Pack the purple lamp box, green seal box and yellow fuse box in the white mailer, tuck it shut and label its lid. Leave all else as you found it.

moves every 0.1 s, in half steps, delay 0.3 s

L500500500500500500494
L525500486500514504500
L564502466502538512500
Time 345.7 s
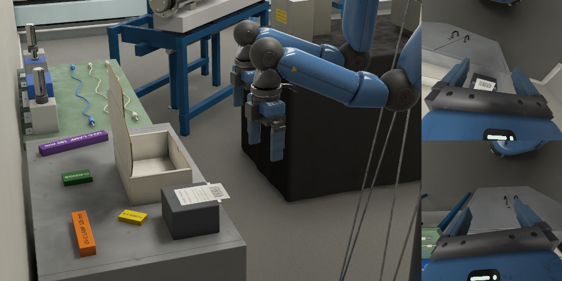C524 R522679697500600500543500410094e599641702 L528664595500600500543500410094e604629601

L591502451504550517500
L601500448503552519500
L605500450501554518500
L603500454500554517500
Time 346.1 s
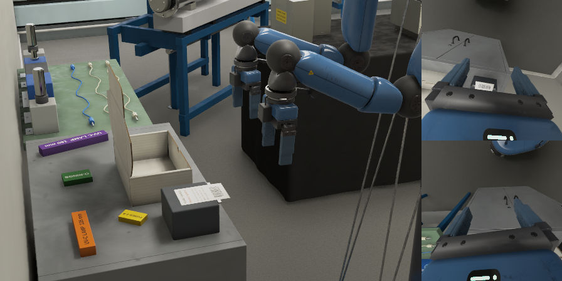C524 R522679697500600500543500410094e599641702 L540664589492600503520504402088e618635600

L595500457497550518500
L588500458496546516500
L580500463497540514500
L568500471497534512500
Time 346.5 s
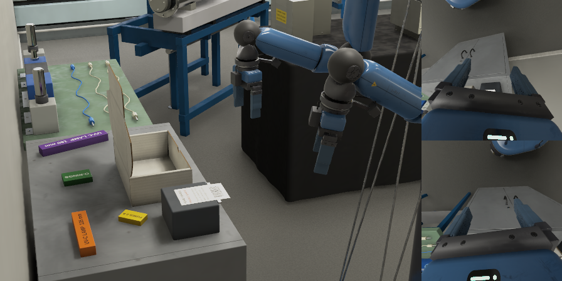C524 R523679697500600500543500410094e599641702 L563664578479597508479504402088e642640602

L544500481497522507500
L516500492
hold
hold
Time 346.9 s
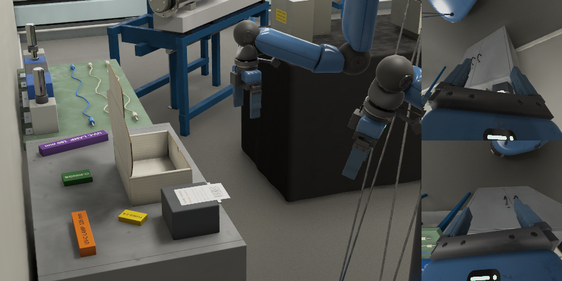C524 R522679697500600500543500410094e599641702 L578664572473595512455499411088e652641608

hold
hold
L502500501 B501499498
B505498494
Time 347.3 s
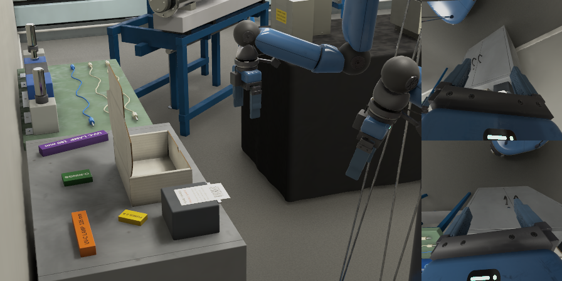C524 R522679697500600500543500410094e599641702 L578664572473596512455498411088e652641608

B511495489
B516492483
B521490477
B525488472
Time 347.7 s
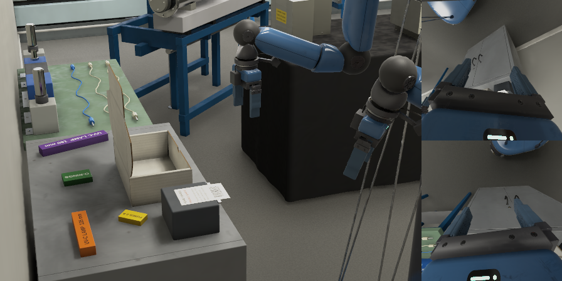C524 R521678699500600500541500409094e598641703 L575664573473595513453498412088e649641608

B529486468
B532484465
B534483462
B535482459
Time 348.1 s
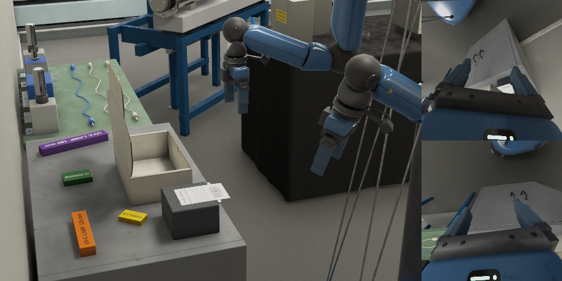C524 R512679710500600500533500406094e589641707 L554664579475596515446498416088e632641608

B537481458
B538481457
B538481458
B536482459
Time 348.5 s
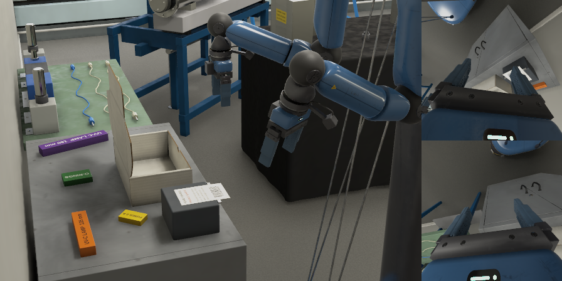C524 R501679727500600500521500402094e577641714 L527664592477596518436498423088e608641610

B535482460
B533484463
B530485466
B526487470
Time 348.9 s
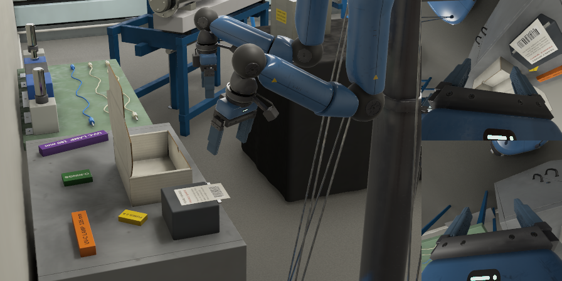C524 R492679746500600500508500400094e566641723 L500664609479596521426499432088e583641616

R503498499 B522489475
B518492480
B513494485
B508496491
